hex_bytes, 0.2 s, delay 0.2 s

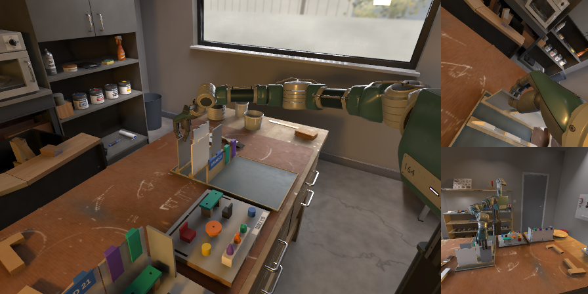R -141 500 971, 0 100 0, -87 0 50, 1, tips 15 40 125, 23 56 125, 7 56 126, -10 38 59, -21 40 53. Base. Camera 656, 1 49 87, 100 -2 0

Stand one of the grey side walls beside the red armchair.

8297E972A8048007C7FFF800800800800800800800800800800800800800800800800800800
